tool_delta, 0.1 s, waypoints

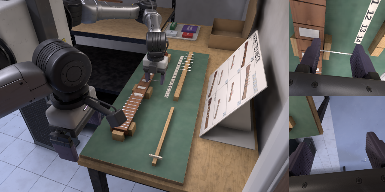R -139 364 326, 0 100 0, -29 0 -96, 94. L 41 546 807, 0 100 1, 95 0 -31, 54. Base. Camera 638, -1 62 78, 100 1 0

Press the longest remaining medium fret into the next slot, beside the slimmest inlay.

R500500500 L439462503500500500489 B500500500
